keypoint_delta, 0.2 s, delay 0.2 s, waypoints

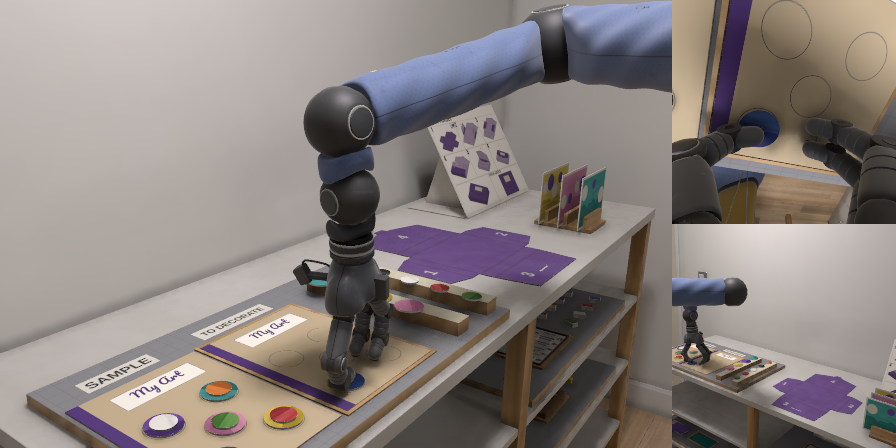R 31 466 861, 5 99 11, 40 -12 91, 47, tips 0 -35 157, 15 34 160, -15 34 160. Base. Camera 495, 0 28 96, 100 0 0

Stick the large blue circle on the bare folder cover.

R499478501500501498504499506t500499502i500500500m500499500 B500500500
